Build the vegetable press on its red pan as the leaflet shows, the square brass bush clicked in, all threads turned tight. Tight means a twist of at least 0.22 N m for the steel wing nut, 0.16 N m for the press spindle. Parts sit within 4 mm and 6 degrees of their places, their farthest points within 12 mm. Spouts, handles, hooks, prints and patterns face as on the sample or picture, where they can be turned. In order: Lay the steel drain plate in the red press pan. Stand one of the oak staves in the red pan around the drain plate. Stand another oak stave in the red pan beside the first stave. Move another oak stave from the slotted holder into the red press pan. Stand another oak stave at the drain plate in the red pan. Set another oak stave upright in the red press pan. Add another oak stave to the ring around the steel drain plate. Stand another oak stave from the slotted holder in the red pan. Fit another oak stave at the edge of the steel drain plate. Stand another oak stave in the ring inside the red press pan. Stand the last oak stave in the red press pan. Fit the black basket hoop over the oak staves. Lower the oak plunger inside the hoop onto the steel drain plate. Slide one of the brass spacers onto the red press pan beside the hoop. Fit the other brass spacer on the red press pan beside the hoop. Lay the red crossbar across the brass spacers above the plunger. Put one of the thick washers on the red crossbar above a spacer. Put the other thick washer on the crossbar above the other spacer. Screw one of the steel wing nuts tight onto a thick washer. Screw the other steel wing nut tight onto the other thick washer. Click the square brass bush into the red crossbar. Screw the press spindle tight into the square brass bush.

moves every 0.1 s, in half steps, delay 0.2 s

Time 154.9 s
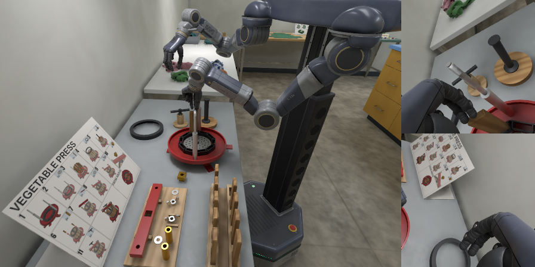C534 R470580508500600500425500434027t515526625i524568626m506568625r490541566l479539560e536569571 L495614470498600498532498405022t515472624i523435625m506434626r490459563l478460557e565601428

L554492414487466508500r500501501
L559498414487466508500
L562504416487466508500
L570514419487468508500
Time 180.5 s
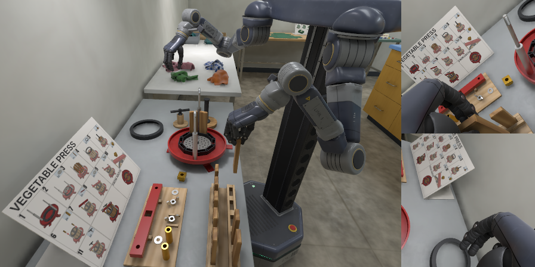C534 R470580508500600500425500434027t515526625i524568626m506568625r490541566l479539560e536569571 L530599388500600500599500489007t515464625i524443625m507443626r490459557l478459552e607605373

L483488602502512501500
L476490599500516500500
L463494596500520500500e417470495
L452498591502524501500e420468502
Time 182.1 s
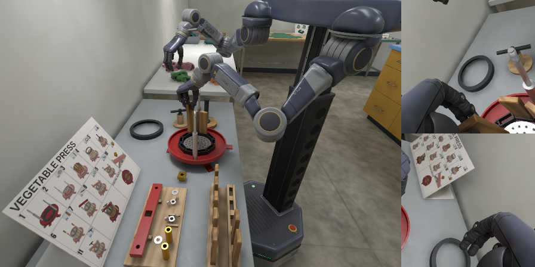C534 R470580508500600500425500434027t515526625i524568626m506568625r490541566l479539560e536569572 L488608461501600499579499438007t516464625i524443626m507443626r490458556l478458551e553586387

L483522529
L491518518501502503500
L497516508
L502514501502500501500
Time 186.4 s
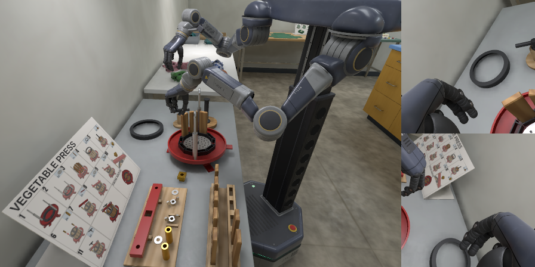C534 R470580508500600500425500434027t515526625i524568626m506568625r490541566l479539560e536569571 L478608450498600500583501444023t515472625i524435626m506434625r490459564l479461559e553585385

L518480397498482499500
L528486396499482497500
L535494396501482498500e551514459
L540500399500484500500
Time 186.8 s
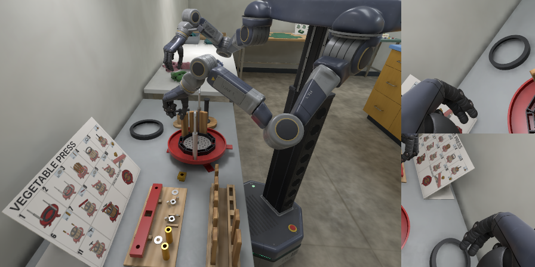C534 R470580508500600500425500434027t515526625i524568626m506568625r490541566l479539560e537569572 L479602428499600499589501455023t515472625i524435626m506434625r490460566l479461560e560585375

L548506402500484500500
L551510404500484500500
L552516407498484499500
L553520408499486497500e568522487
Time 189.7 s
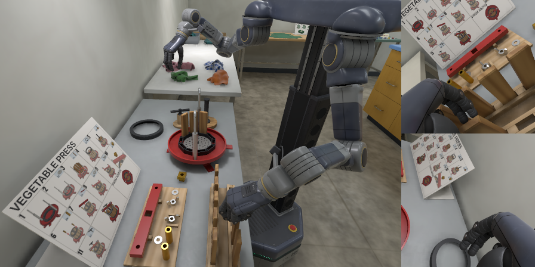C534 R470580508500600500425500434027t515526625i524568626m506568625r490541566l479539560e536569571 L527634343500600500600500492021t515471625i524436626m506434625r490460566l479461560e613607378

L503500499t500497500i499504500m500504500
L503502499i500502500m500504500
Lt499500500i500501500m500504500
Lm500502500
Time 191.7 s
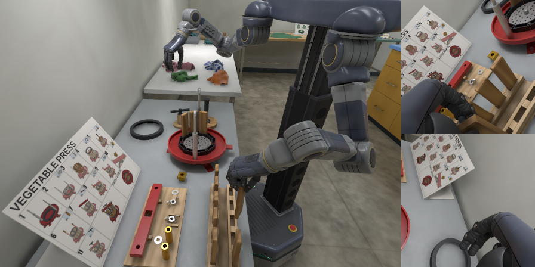C534 R470580508500600500425500434027t515526625i524568626m506568625r490541566l479539560e536569571 L532618359500600499584500446007t515464624i524443626m506442625r490459557l478459552e613603370

L504474555500538500500e487484477
L502474559500538500500e480486480
L500474562500536500500e475486479
L496474564500536500500e476474467
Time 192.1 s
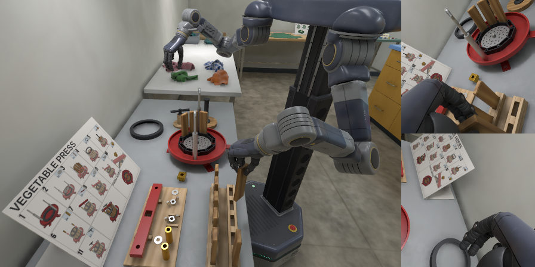C534 R470580508500600500425500434027t515526625i524568626m506568625r490541566l479539560e536569571 L533613370500600500568500427007t515464624i524443626m506442625r490458556l478459551e611600367

L494476568503538499500e471468464
L493478569503538499500e460474474
L489478572502538501500e453470474
L485478577500536500500e447462472
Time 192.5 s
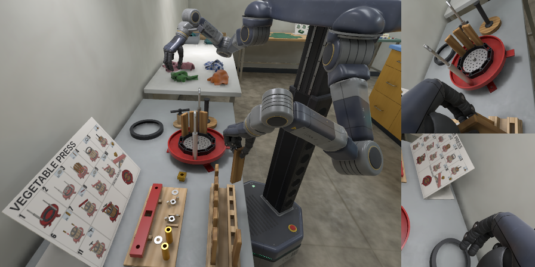C534 R470580508500600500425500434027t515526625i524568626m506568625r490541566l479539560e536569571 L531607386500600500542500409007t515464624i524443626m506442625r490458556l478459551e603594360

L484482578500536500500e437466483
L483486580502538501500e430476497
L482488582502538501500e425478505
L480490581500536500500
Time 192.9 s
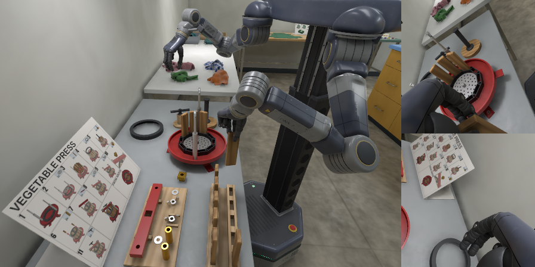C534 R470580508500600500425500434027t515526625i524568626m506568625r490541566l479539560e536569571 L528604400501600499518499402007t515464624i524443626m506442625r490458556l478459551e594588356

L480494581500536500500
L482498579502536501500
L484502578502536501500
L485506577502538501500
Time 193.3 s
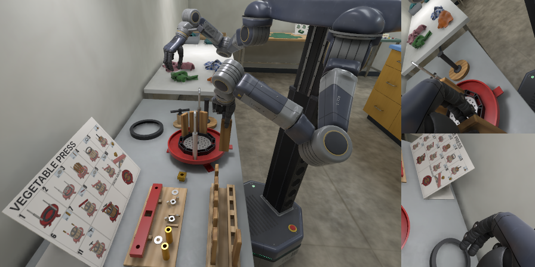C534 R470580508500600500425500434027t515526625i524568626m506568625r490541566l479539560e536569571 L524602418501600499490499401007t515464624i524443626m506442625r490458556l478459551e576583358

L487510575502538501500e431476543
L488512573502536501500
L489514572502536501500
L490516570500538500500
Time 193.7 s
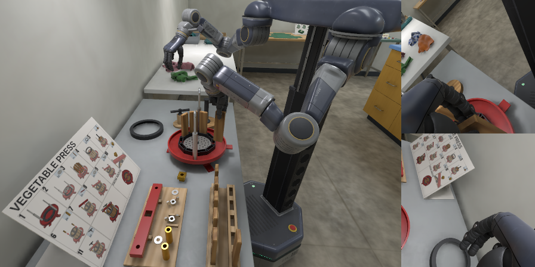C534 R470580508500600500425500434027t515526625i524568626m506568625r490541566l479539560e536569572 L520603435500600500462500407007t515464624i524443626m506442625r490458556l478459551e561579367

L491518568499536502500
L491518564501534503500
L493518558502532501500
L496518550502530501500
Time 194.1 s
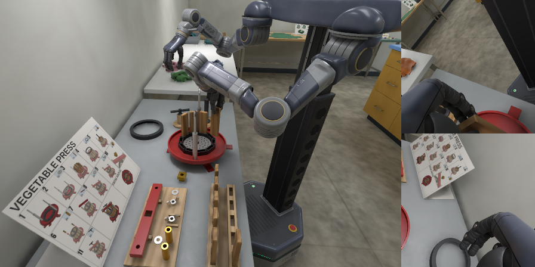C534 R470580508500600500425500434027t515526625i524568626m506568625r490541566l479539560e536569572 L516608453500600499436500424007t515464624i524443626m506442625r490458556l478459551e546575384

L496516546500526500500
L496514538500522500500e478480548
L498512532502518501500
L500512522501512503500
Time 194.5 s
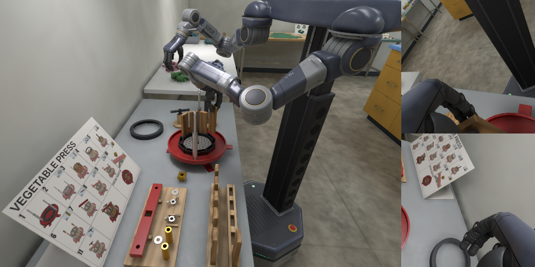C534 R470580508500600500425500434027t515526625i524568626m506568625r490541566l479539560e536569572 L515611463500600500422500438007t515464624i524443626m506442625r490458556l478459551e541572394

L501512513499508502500t504481493r500499500
L501512506
L502512501
L503510499
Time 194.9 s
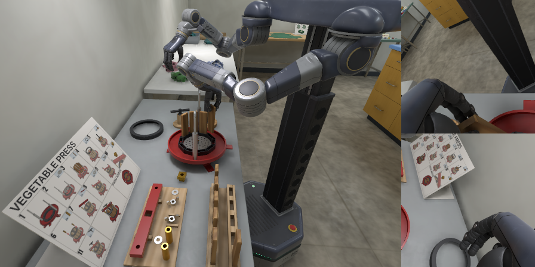C534 R470580508500600500425500434027t515526625i524568626m506568625r490541566l479539560e536569571 L514614468500600500416500446007t515464624i524443626m506442625r490458556l478459551e539570401

hold
hold
hold
hold
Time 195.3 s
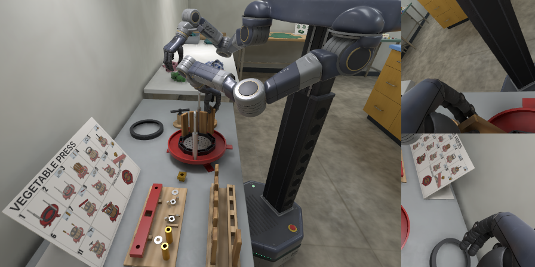C534 R470580508500600500425500434027t515526625i524568626m506568625r490541566l479539560e536569571 L514616469500600500416500446007t516464624i524443626m506442625r490457556l478459551e539571401

hold
L504496498
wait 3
L506500499
L507504497
L507512497
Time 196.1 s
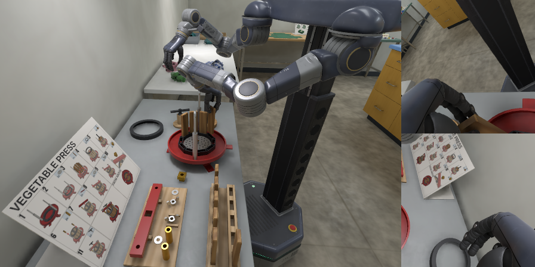C534 R470580508500600500425500434027t515526625i524568626m506568625r490541566l479539560e536569571 L514616469500600500416500446007t516464624i524443626m506442625r490457556l478459551e539571401

L504518498
L503522499
L503524499
L502522501
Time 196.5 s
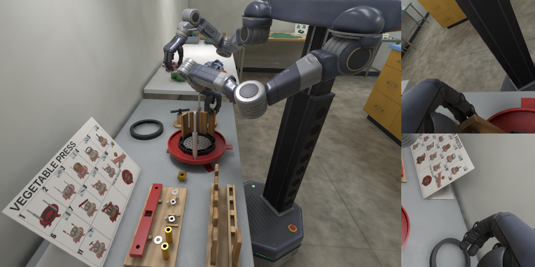C534 R470580508500600500425500434027t515526625i524568626m506568625r490541566l479539560e536569571 L514619468500600500416500446007t516464624i524443626m506442625r490457556l478459551e540572401

L500520500498500499500
L500518500
L502516501499500497500
L502510501
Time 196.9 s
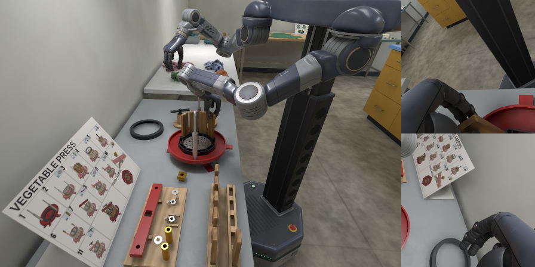C534 R470580508500600500425500434027t515526625i524568626m506568625r490541566l479539560e536569571 L514624468501600499416500446007t516464624i524443626m506442625r490457556l478459551e540574402

hold
hold
Lt502485495i499509497m500506497
L503496499t501495499i500503499m500502499
Lt500501500i500499500m500499500
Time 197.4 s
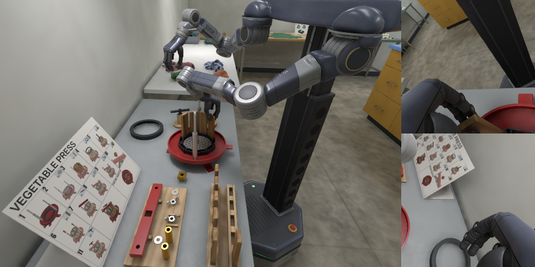C534 R470580508500600500425500434027t515526625i524568626m506568625r490541566l479539560e536569571 L514626469502600499416501446007t516464624i524443626m506442625r490457556l478459551e540575404

L503494499t500502500i499498500m500498500
Lt500503500i499497500m500497500
L501492498t500504500i500496500m500496500
L501480498t500506500i500493500m500495500r500502503l500501504
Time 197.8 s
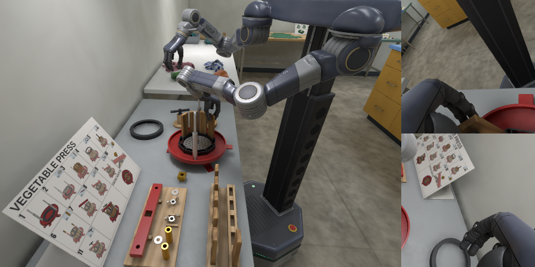C534 R470580508500600500425500434027t515526625i524568626m506568625r490541566l479539560e536569571 L514625469502600499416501446012t515467625i523440626m506440625r490457556l478459551e540574403

L504466498t500504500i500495500m500496500r500503504l500501503
L505466496r500502506l501502506e493484493
L504472493500496500500r500501503l501500503e495488489
L507476486500488500500r500500502l500500503e502496475
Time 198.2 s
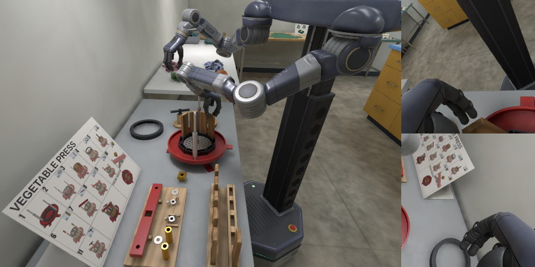C534 R470580508500600500425500434027t515526625i524568626m506568625r490541566l479539560e536569571 L514621469502600499416501446022t515472625i523435626m506435625r490459559l478460554e540573403

L510476473500480500500r500500502l500500502
L514472461500472500500
L515468452500466500500r500500502
L515468448500464500500r500500502l501500501
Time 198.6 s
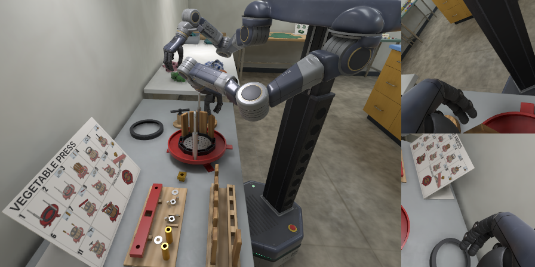C534 R470580508500600500425500434027t515526625i524568626m506568625r490541566l479539560e536569571 L515615465502600499422501437023t515472625i523434626m506435625r490460563l478460557e541572397

L517470444500462500500r500500502l501500501
L517470442500462500500r500500502
L514472439498462499500l500501501
L513474437498462499500e546508442
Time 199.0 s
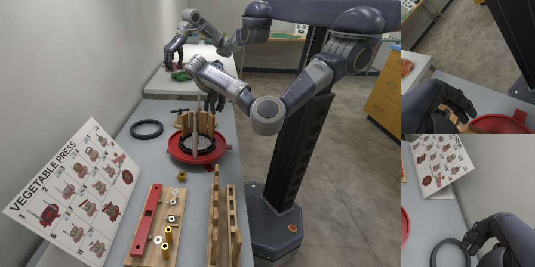C534 R470580508500600500425500434027t515526625i524568626m506568625r490541566l479539560e536569571 L518608451502600500445501416023t515472625i523434626m506435625r490460565l479460559e551578379

L514476435500462500500e552508443
L515478431500462500500e556512448
L514480428499462502500e559512455
L513482425497462501500e561512459
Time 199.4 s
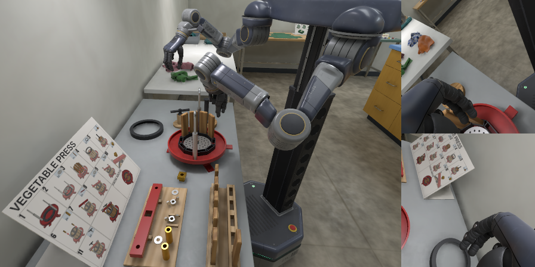C534 R470580508500600500425500434027t515526625i524568626m506568625r490541566l479539560e536569571 L520603439502600500468500405023t515472625i523434626m506435625r490460566l478461560e559579369

L513484422500464500500e562510464
L512488417500464500500e565512466
L510490413498462499500e565510471
L509492410498462499500e564510475
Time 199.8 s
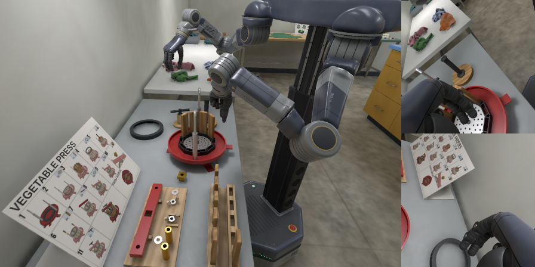C534 R470580508500600500425500434027t515526625i524568626m506568625r490541566l479539560e537569571 L523599420501600500500500400023t515472625i523434626m506435625r490460566l478461560e577583358

L510494408500462500500e565508481
L511498404500462500500
L509500403499462502500
L507504402499464502500
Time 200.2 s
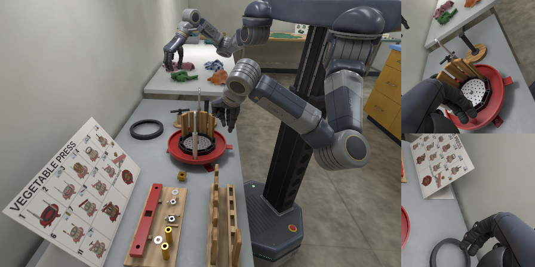C534 R470580508500600500425500434027t515526625i524568626m506568625r490541566l479539560e536569571 L524598403502600500526500403023t515472625i523434626m506435625r490460566l478461560e587585354

L507508399498464499500
L507510399498462499500e545500494
L506512401498462499500e544500495
L506516403499462502500e536502500
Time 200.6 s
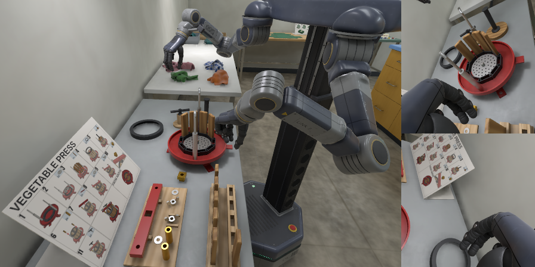C534 R470580508500600500425500434027t515526625i524568626m506568625r490541566l479539560e537569571 L526599381501600501552500414023t515472625i523434626m506435625r490460566l478461560e600587353

L504520407499462502500e531506504
L505524410499462502500e526506505
L502528413497462501500e522506507
L503534418498462499500e518508509
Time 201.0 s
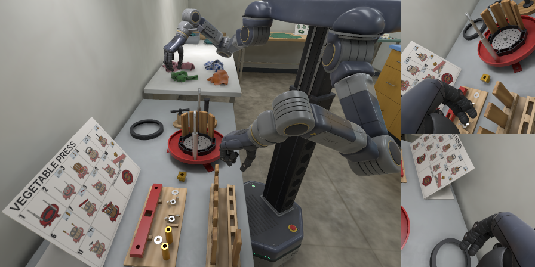C534 R470580508500600500425500434027t515526625i524568626m506568625r490541566l479539560e536569572 L526604357501600501577500436023t515472625i523434626m506435625r490460566l478461560e610588354

L504538426500462500500e515510510
L502540435499464502500
L502540442497466501500
L501538451497468501500
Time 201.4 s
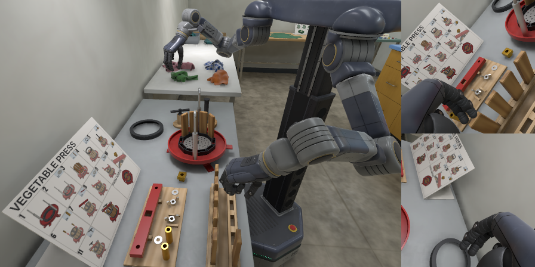C534 R470580508500600500425500434027t515526625i524568626m506568625r490541566l479539560e536569571 L527611342501600501590500457023t515472625i523434626m506435625r490460566l478461560e613589355

L500536460499472502500
L500532467499476502500
L500530474500480500500
L500524481500484500500
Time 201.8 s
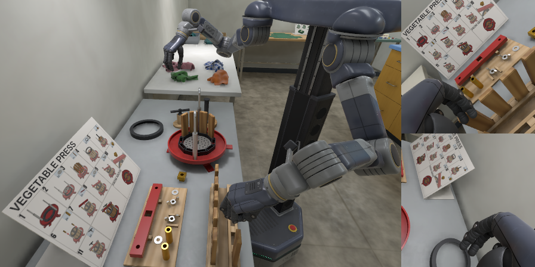C534 R470580508500600500425500434027t515526625i524568626m506568625r490541566l479539560e536569571 L526620332500600500598500478023t515472625i523434626m506435625r490460566l478461560e614593358

L500520488500486500500
L501514491497490501500
L503510495497494501500
hold
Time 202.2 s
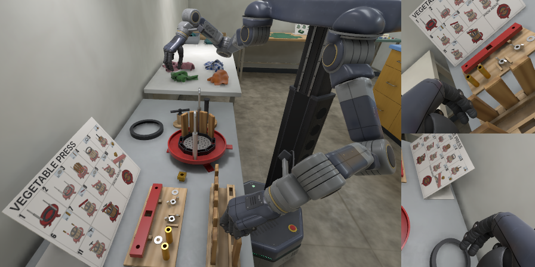C534 R470580508500600500425500434027t515526625i524568626m506568625r490541566l479539560e536569571 L526625328500600501600500490023t515472625i523434626m506435625r490460566l478461560e614595361

L502500501
hold
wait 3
L501500503
hold
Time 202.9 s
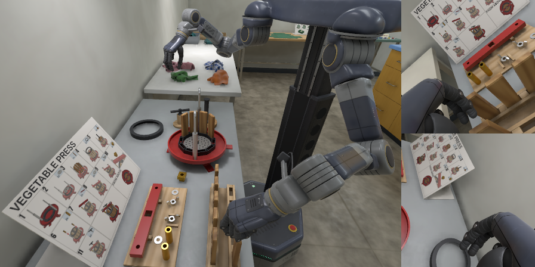C534 R470580508500600500425500434027t515526625i524568626m506568625r490541566l479539560e536569571 L526626327500600500600500492023t515472625i523434626m506435625r490460566l478461560e615596362

hold
hold
L502516501
L502534501
L502540501
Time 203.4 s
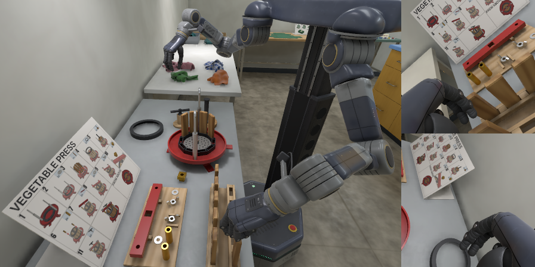C534 R470580508500600500425500434027t515526625i524568626m506568625r490541566l479539560e536569571 L526627327500600499600500492023t515472625i523434626m506435625r490460566l478461560e615596362

L500536500t500495500i500506500m500504501e501504506
L500522500t500494500
L503508499i500507500m500505500
Lt500495500i500507500m500506500
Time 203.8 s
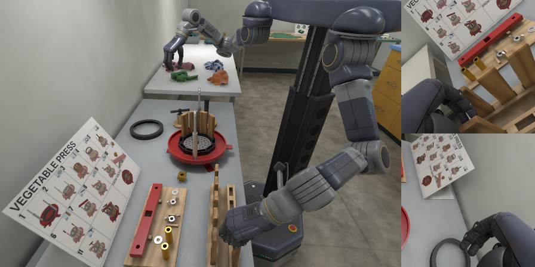C534 R470580508500600500425500434027t515526625i524568626m506568625r490541566l479539560e536569571 L526635327500600500600500492016t515469625i523438626m506437626r490460566l478461560e615598364

L502500501t500495500i500507500m500506500
L502500501t500499500i500502499m500506500
L503502499t500495498i499504498m500502498
L503502499t501486495i499507497m500504497r500500498l501499498
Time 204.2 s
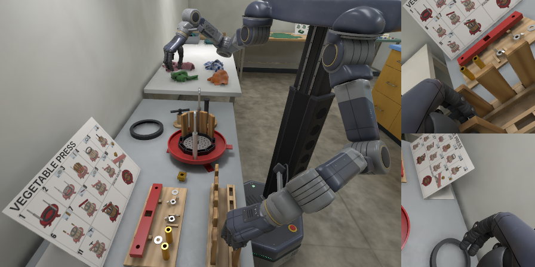C534 R470580508500600500425500434027t515526625i524568626m506568625r490541566l479539560e536569571 L526635327500600500600500492009t515467625i524443627m506442626r490460566l478461560e615598364

L502496501t502478492i498510497m499507496r500500497
L502480501t502478492i498511496m499508496l501499497
L502460501m499509496r500500497
L502442501i498512496r500500497l501500498
